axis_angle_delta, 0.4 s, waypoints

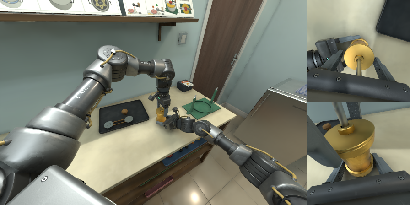R 615 179 17, 33 83 -45, 93 -37 0, 73. L 617 183 101, -1 -1 -100, 68 73 -2, 85. Base. Camera 130 34 554, 73 31 -61, 39 -92 0

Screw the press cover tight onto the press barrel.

right position: 0.0 0.0 0.0; gripper: 6.2
left position: 0.0 0.0 0.0; rotation: 0.01 0.00 1.00 42.3
base: 0.0 0.0 0.0
